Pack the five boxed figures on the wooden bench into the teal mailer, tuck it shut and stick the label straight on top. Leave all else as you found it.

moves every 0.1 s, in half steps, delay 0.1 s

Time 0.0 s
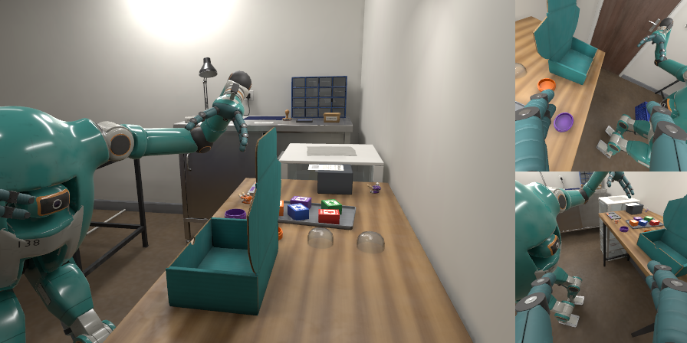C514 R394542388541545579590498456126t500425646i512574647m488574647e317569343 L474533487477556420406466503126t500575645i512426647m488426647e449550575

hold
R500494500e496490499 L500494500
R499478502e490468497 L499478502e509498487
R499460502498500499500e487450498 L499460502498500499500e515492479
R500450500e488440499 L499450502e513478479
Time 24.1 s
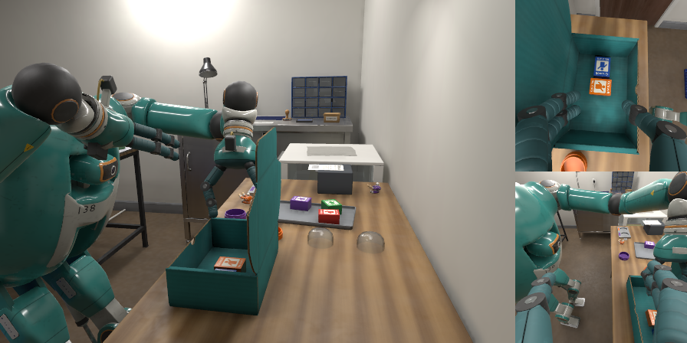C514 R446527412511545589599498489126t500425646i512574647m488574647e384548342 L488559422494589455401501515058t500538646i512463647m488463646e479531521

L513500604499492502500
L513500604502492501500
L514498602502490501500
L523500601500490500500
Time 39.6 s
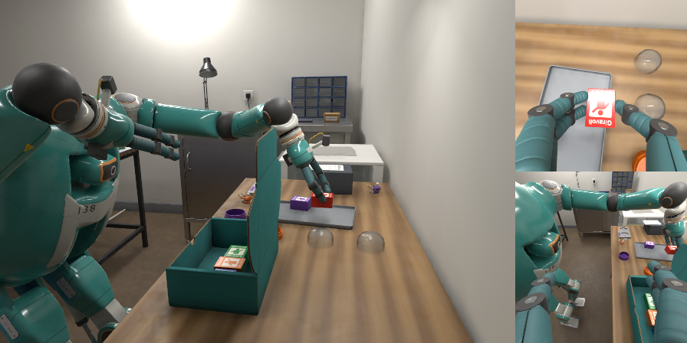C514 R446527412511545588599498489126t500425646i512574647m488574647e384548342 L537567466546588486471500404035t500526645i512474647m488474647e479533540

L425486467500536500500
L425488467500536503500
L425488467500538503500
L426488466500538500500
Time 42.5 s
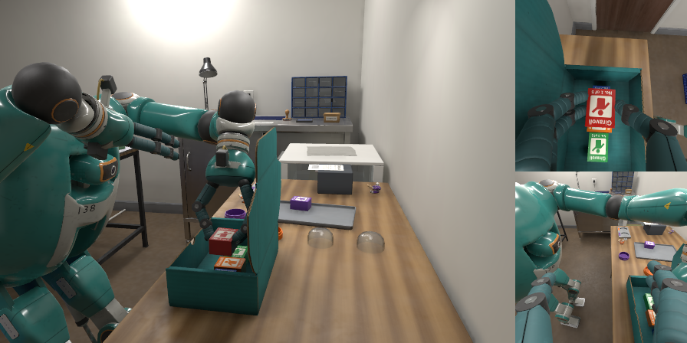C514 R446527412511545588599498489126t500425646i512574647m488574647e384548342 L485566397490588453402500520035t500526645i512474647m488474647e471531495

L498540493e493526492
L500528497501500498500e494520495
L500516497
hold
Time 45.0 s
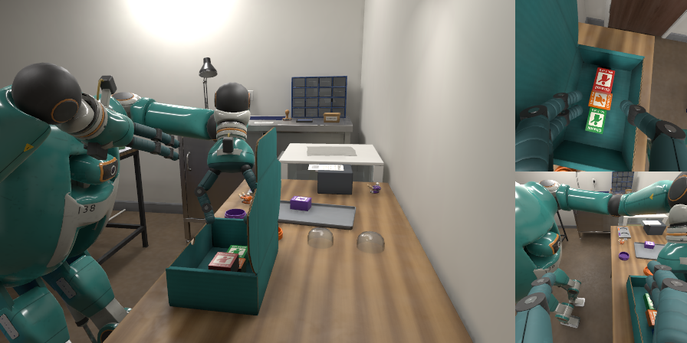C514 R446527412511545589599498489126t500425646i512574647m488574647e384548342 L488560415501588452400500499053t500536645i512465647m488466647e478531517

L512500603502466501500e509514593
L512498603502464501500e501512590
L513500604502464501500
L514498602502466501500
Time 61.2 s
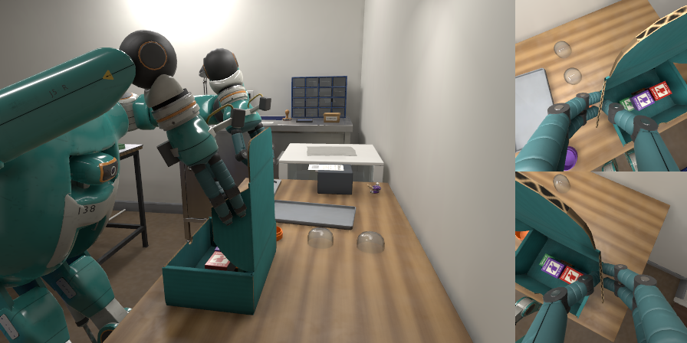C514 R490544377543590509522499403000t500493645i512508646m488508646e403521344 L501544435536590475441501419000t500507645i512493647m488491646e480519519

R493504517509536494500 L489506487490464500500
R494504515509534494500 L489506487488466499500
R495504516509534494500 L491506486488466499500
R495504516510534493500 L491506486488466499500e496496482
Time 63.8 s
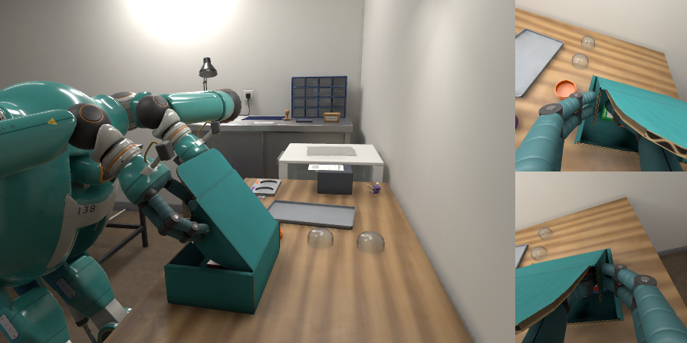C514 R477554385572569491470518406000t500492645i512507646m488507647e383525338 L485554433569569480490482402026t500520646i512479646m488476647e478513511

R500504500 L457468515508510499500i500489500m500481498e490428500
L458466514518518496500m500496500e491448499
Ri500492497m500489494 L465470507522524497500i500501501m500505501e491460496
L473474503524526495500m500508501
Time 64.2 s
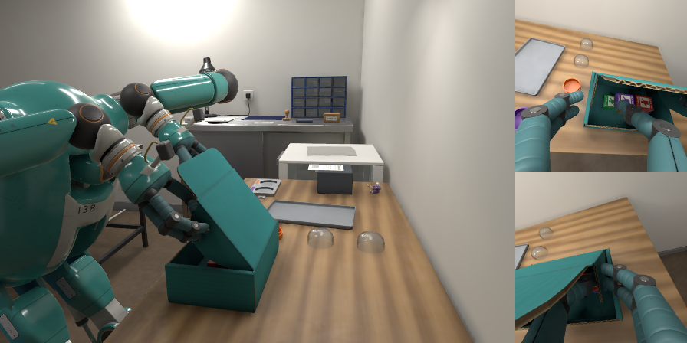C514 R477554385572569491471518406000t500492645i512506646m488508647e383525338 L476547435568570479477493403049t500532646i512468647m488463646e476500511

L479476502524528495500i500501500
L480476500524528495500m500503500
L477478501524526495500
L477478501524526495500
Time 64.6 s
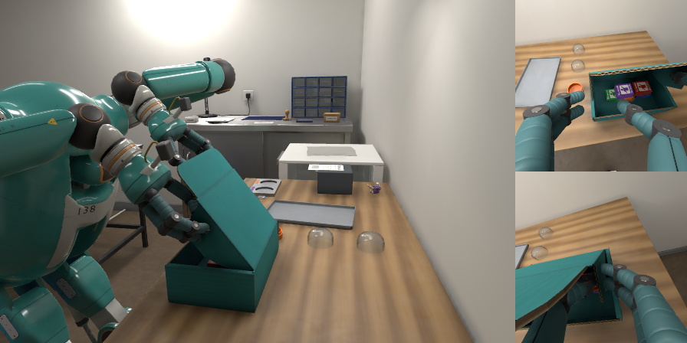C514 R477554385572569491471518406000t500492645i512506646m488508646e383525338 L471541436567571477458511410046t500532646i512469647m488468647e474494510

L478478499524528495500
L480478500524528495500
L481478499524526495500
L484478495524526495500
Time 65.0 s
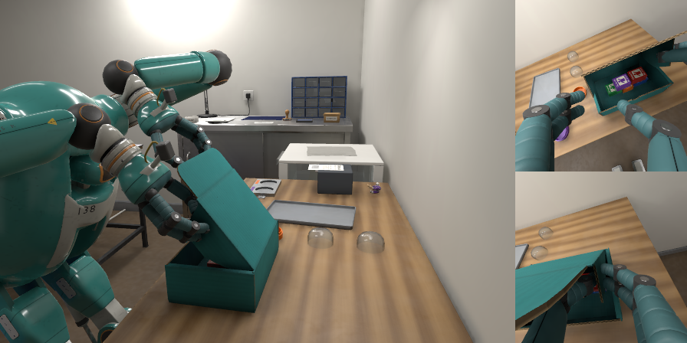C514 R477554385572569491471518406000t500492645i512506646m488508646e383525338 L466536436565572476441529424046t500532646i512469647m488469647e472488510

L486480492524528495500
L490482490524528495500
L494482488524526495500
L496482485522526494500
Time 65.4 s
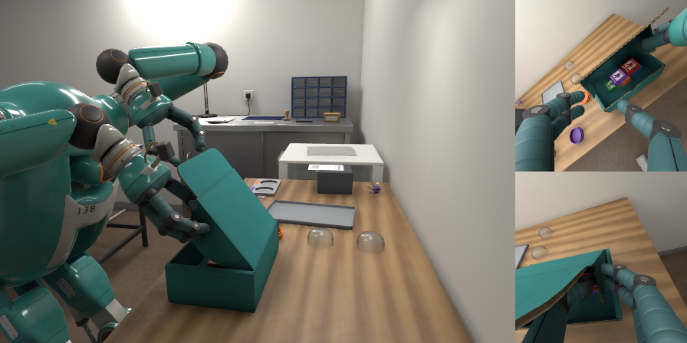C514 R477554385572569491471518406000t500492645i512506646m488508646e383525338 L463532433564573476429544445046t500532646i512469647m488469647e469484509

L501484481524528495500
L504484478524528495500
L506486475524526495500
L509488474522528494500
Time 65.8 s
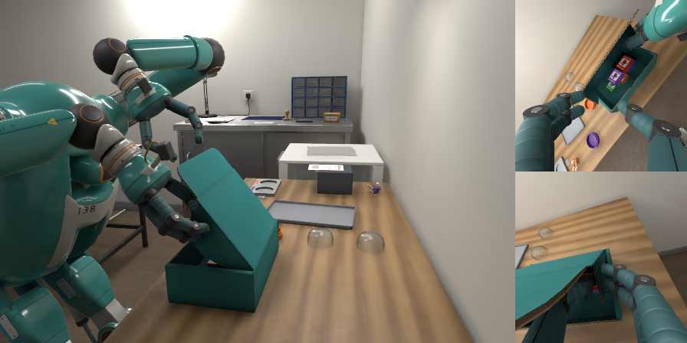C514 R477554385572569491470518406000t500492645i512506646m488508646e383525338 L464529429562575477422555469046t500532646i512469647m488469647e467481506

L512486474522528494500
Ri500493498m500488495 L513486472524528495500
L511488471524528495500
L511492471522526494500
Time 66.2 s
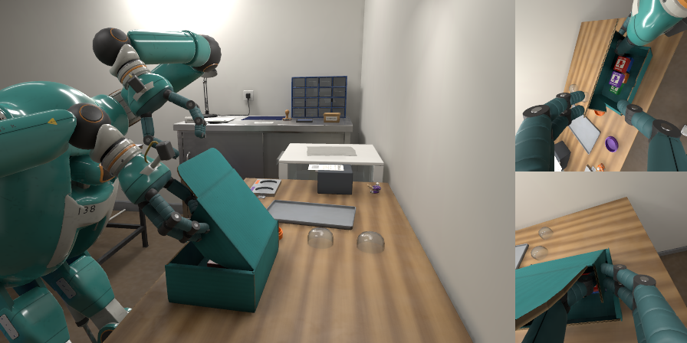C514 R477554385572569491471518406000t500492645i512506646m488508647e383525338 L466526423560577477421561497046t500532646i512469647m488469647e465480503

L519504474519524494500
L527520477516520499500
L528530486509512501500
L523532492502506504500
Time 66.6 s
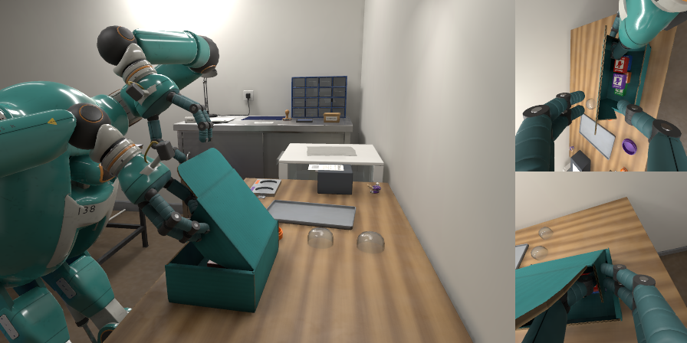C514 R477554385572569491471518406000t500492645i512506646m488508647e383525338 L471529418558578478423561515046t500532646i512469647m488469647e465483500

L514522498
L507510500
hold
hold
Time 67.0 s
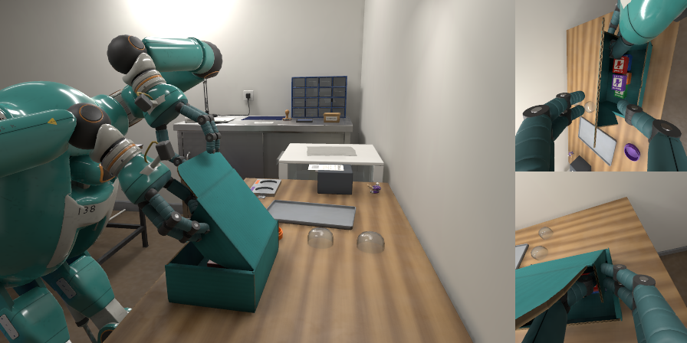C514 R477554385572569491471518406000t500492645i512506646m488508647e383525338 L473532417557579477422560516046t500532646i512469647m488469647e467485501

hold
Rt500506498i500497499m500493498 L500500500504498495500t500495500i500505500m500505500
R500502500t500499500i500499500m500499500 L499498502508494489500
Rt500498500i500501500m500501500 L498498503509494487500t500495500i500505500m500505500
Rt500498500i500503500m500503500 L498498503508496489500t500495500i500505500m500505500
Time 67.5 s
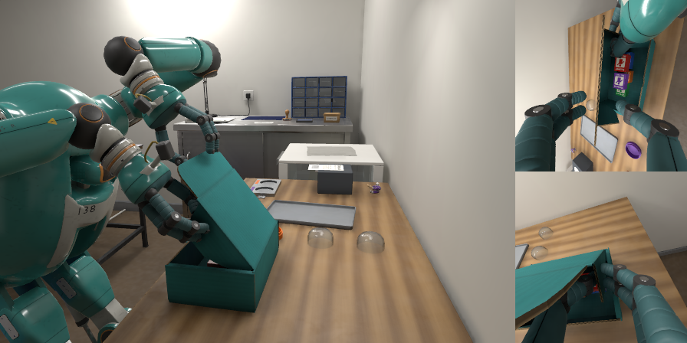C514 R477554385572569491470518406000t500490646i512507647m488509647e383525338 L473532418561577482425564516038t500528646i512473647m488472647e465483498

Rt500497499i500505500m500503499 L500500503506498492500t500495500i500505500m500505500
R499500502t500492500i500509500m500507499 Lt500495500i500501500m500501500
R482492504t500484500i500516500m500516499 L500500500t500495500i500499500m500499500
R465480504t500478500i500523500m500524499e470466493 Lt500495500
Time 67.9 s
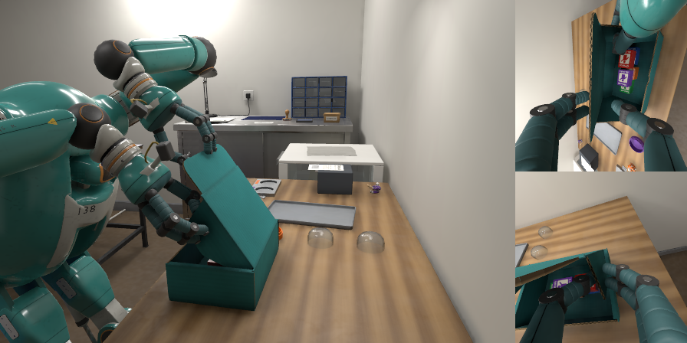C514 R477554386572569491471518406013t500484645i512513646m488515647e382524338 L473532418565574485428567517029t500522646i512476647m488476647e463482496

R453474490t500475500i500527500m500526500e446442493 Lt500495500
R450474473t500482500m500518500e420416498 Lt500495500e499496502
R459484450 Lt500495500
R470490433t500496500 Lt500495500
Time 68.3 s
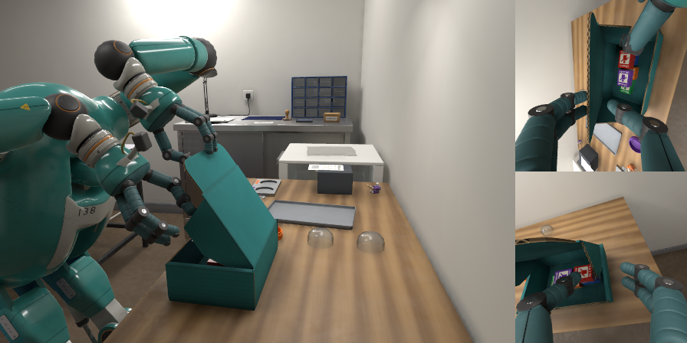C514 R467548382572569491471518406065t500459645i512540647m488541647e366506338 L473531418565574485428567517025t500516646i512474647m488474647e463481496

R485498425502498504500m500501500e425376545 Lt500495500
R509494417501496506500e463434530 Lt500495500
R537494423500496507500e505512494 L494506501498500499500t500495500
R563498447502494511500e553592462 L483518503500500497500t500495500
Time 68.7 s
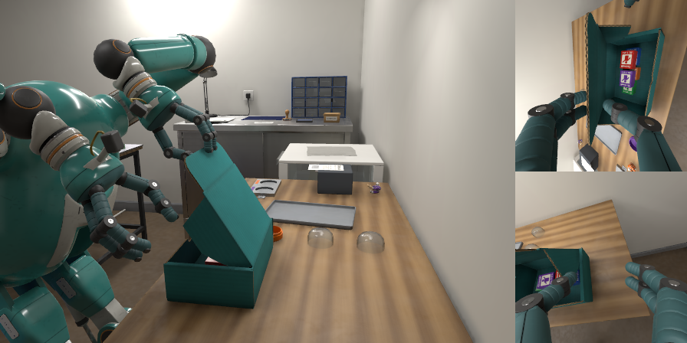C514 R465547365570571492472517406069t500456645i512542646m488543646e357492343 L473532419565574485428567517019t500510646i512474647m488474647e463482496

R582500466502492514500e589634456 L476526505499500494500t500498499i500503499m500502499
R595504475501492516500e618632475 L472532507498500493500t500496497i500506498m500506498
R602504486500492517500e632604500 L467536508499500492500t500492495i500510498m500509498
R597508514499490519500 L467540508499500492500t500491495i500510498m500510498
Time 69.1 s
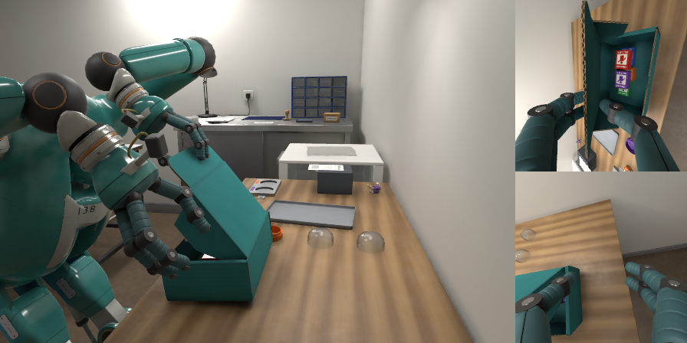C514 R484548357562579498475517405069t500456645i512542646m488543646e381518338 L467537420569571484431571516012t500505644i512476646m488476646e462484493

R585510543499490519500 L470540508499498492500
R571516569500490517500 L472546507499498492500t500496499i500507499m500506499
R559514585501492516500 L474544506499500492500t500496499
R552516588501492516500 L478540506499500494500m500506499
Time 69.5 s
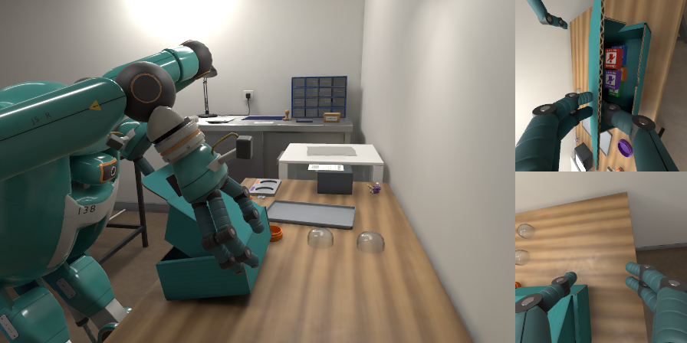C514 R501551369549587504481515403069t500456645i512542646m488543646e407526347 L461546421574566483436576515001t500500641i512482645m488482645e460487488

R549518588501492516500 L484534505498500496500t500494497i500506498
R545524587501492516500 L490522503500500497500m500507498
R538532587503490517500e567502561 Lt500493497
R525544580501490516500e554506555 L500502500
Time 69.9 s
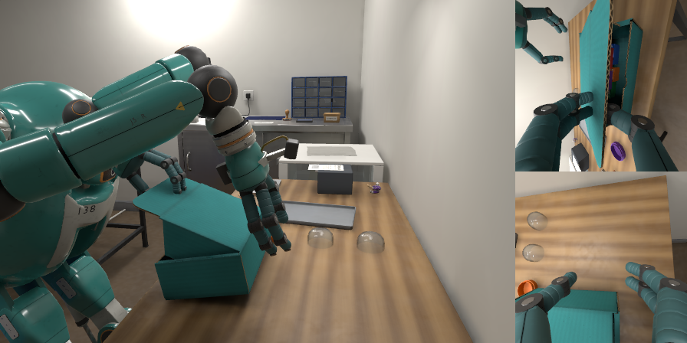C514 R511556388537592508486514402069t500456645i512542646m488543646e425527360 L458552422576563483439578515001t500500642i512482645m488482645e460489485

R514550572501492516500e540514547 L500502500
R505548554502494511500 Li500507498
R504530535502496507500 Lt500493496
R501518518
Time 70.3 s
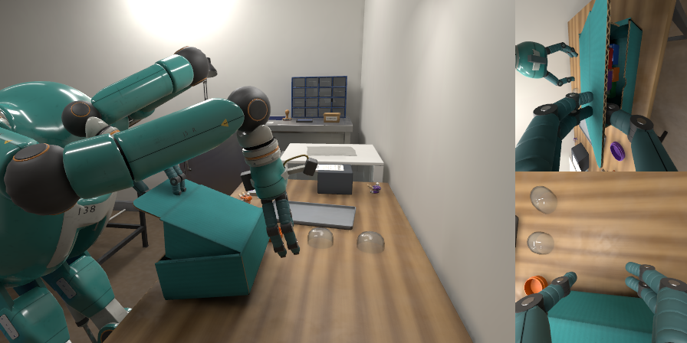C514 R514566402527596511490514401069t500456645i512542646m488543646e432530368 L458552422576563483439578514001t500500642i512482645m488482645e460489485

R500508510
R499502502499500502500
hold
R500500500
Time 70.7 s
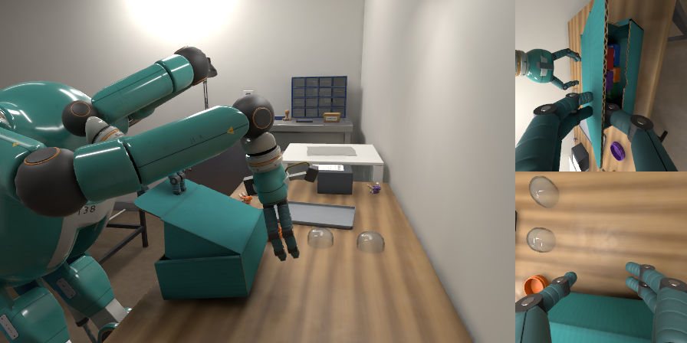C514 R514568404526596511490514401069t500456645i512542646m488543646e433530369 L458552422576563483439578514000t500499642i512482645m488482645e460489485

hold
hold
hold
L506508499
L511516498
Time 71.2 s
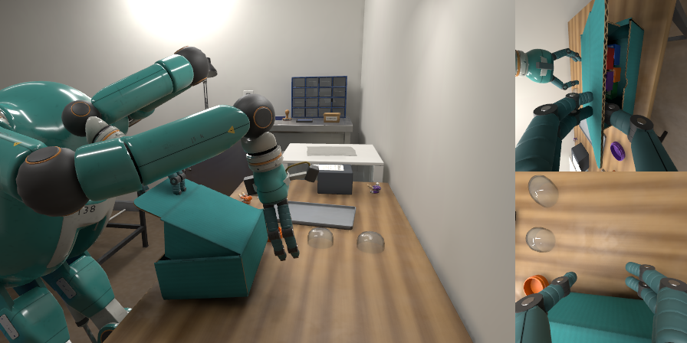C514 R514568404526596511490514401069t500456645i512542646m488543646e433530369 L458552422576563483439578514000t500499642i512482645m488482645e460489485

L512520497
L512520497
L514516495
L518512493
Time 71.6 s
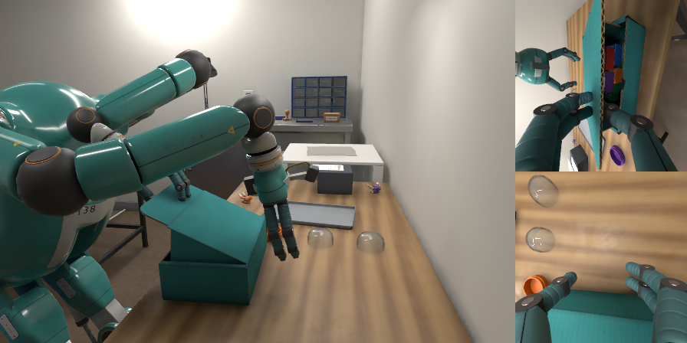C514 R514568404526596511490514401069t500456645i512542646m488543646e432530369 L460556421576563483439578514000t500499642i512482646m488482645e461492485

L520508490
L518504489
L511502491
hold
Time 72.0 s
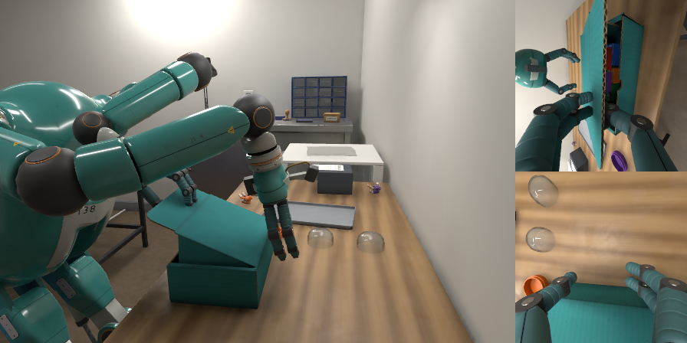C514 R514568404526596511490514401069t500456645i512542646m488543646e432530369 L464557419576563483439578514000t500499642i512481646m488482645e461493485

hold
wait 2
R490512503500496500500 L494516501500494507500t500496498i500504499m500503499
R484524505500492500500 L487530501499490514500t500500501i500501500m500501500
R481528506501492498500 L480538503498496516500t500501500i500498500m500499500
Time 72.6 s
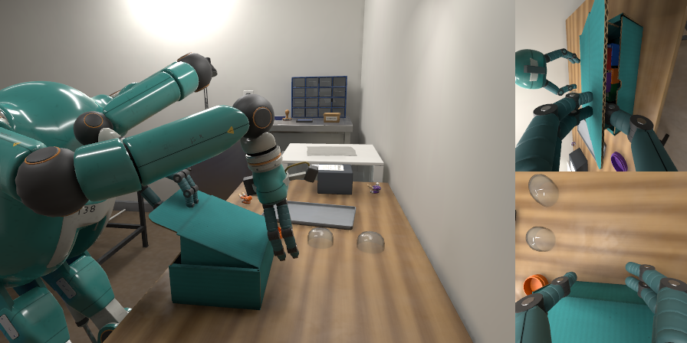C514 R513570405525596511492514401069t500456645i512542646m488543646e431532368 L463560419574565485436576512001t500500643i512481646m488481645e462495484

R484524505501492498500 L475538504497502518500t500502499i500497500m500498500
R489514505 L471532506497504518500t500503499i500496500m500497500
R494506501 L466526505495506516500t500513500i500492500m500493500
L465518507497506515500t500529501i500483500m500483500
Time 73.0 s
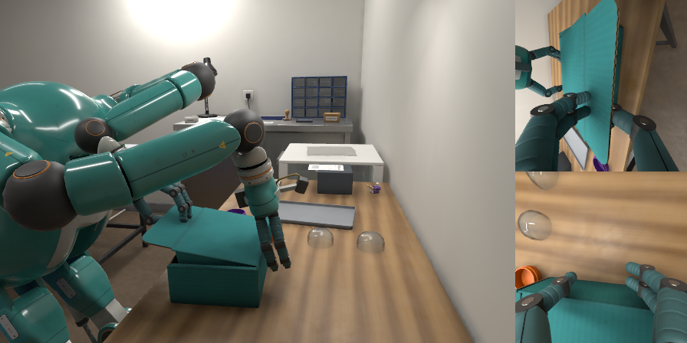C514 R510574406526596513497514401069t500456645i512542646m488543646e429535366 L457567420565574483427567512011t500505643i512476646m488476646e464499486

R500500500 L469510505499504512500t500532501i500483500m500482500
L480504503500502507500t500518501i500491500m500484499
L492502501499500504500t500505501i500500501
L499502502499500502500i500503500m500500501
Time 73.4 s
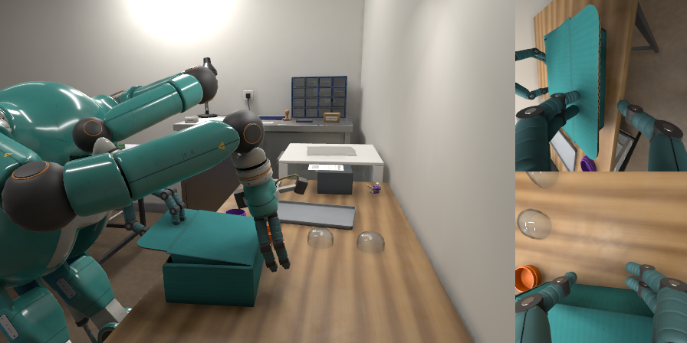C514 R510574406525596513497514401069t500456645i512542646m488543646e429535366 L451569421559578480423562513058t500534645i512461646m488457646e465501486

Li500504500m500507501
R500500500500498500500 L500500500t500499500i500505500m500510501
Li500505500m500510500
Li500505500m500509500
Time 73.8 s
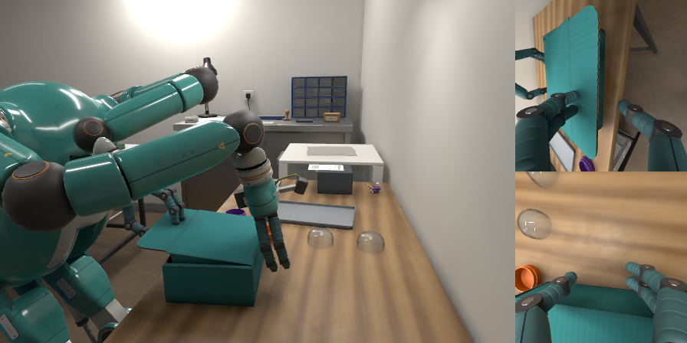C514 R510574406525596513498514401069t500456645i512542646m488543646e429535366 L451569421559578480422562513053t500532645i512463647m488461647e465501486

Lm500508500
Li500501500m500508499
hold
Li500501500m500506499
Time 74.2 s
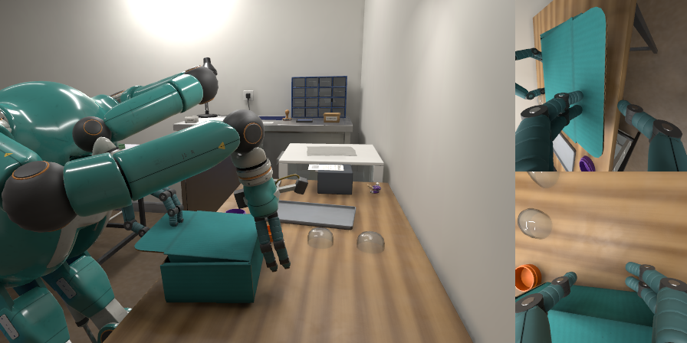C514 R510574406525596513498514401069t500456645i512542646m488543646e429535366 L451569421559578480423562513049t500532645i512466647m488466647e465501486

Li500503500
L506500499m500505500
L520498497i500502500
L531490495
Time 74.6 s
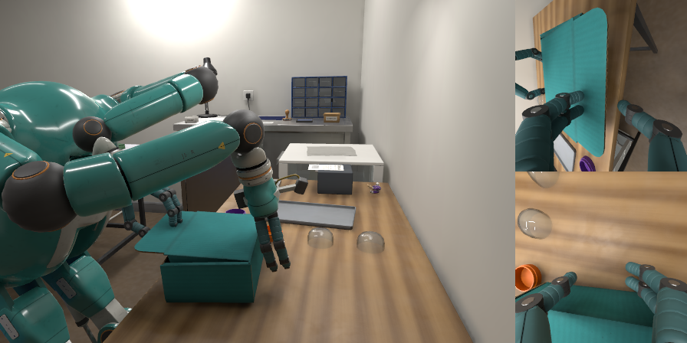C514 R510574406525596513498514401069t500456645i512542646m488543646e429535366 L452569421559578480423562513047t500532645i512469647m488468647e465500487

L532480496499500502500
L526468494499502504500m500499500
L522458497498502506500
L520452497498502506500m500497500
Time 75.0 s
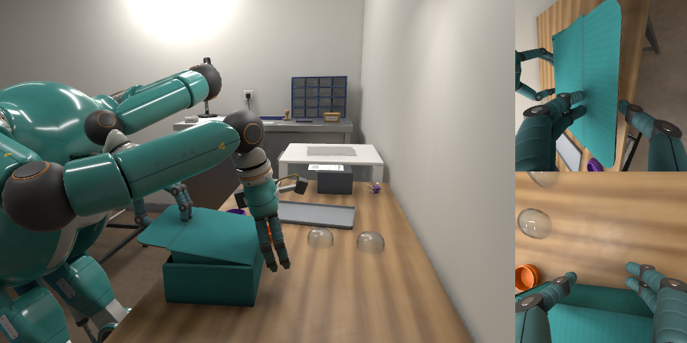C514 R510574406525596513498514401069t500456645i512542646m488543646e429535366 L459564420557579479421560513045t500532645i512469647m488471647e467497492

L520448497498502506500m500497500
L517448497498502506500
L506448499498502506500m500499500
L496454502498500506500m500501500
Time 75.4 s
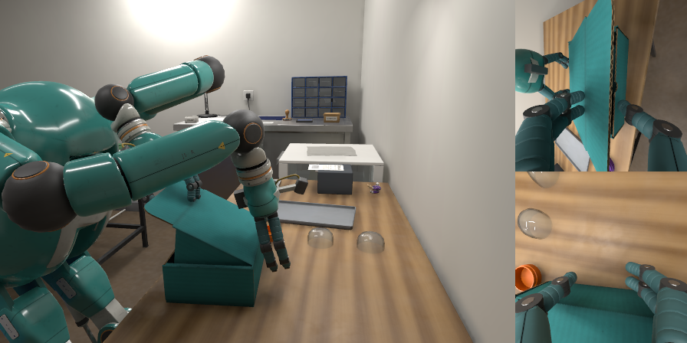C514 R510574406525596513498514401069t500456645i512542646m488543646e429535366 L462553419553582477419557514047t500532645i512469647m488468647e468492497

L492460501499500504500
L492470501
L494484501
L498494499499500502500
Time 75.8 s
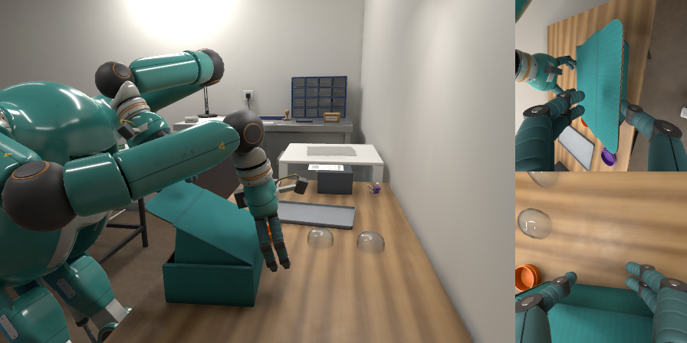C514 R510574406525596513498514401069t500456645i512542646m488543646e429535366 L461545420551583477417554513046t500532645i512469647m488469647e468489499

hold
hold
hold
R493500510500498500500 L482508504500498500500
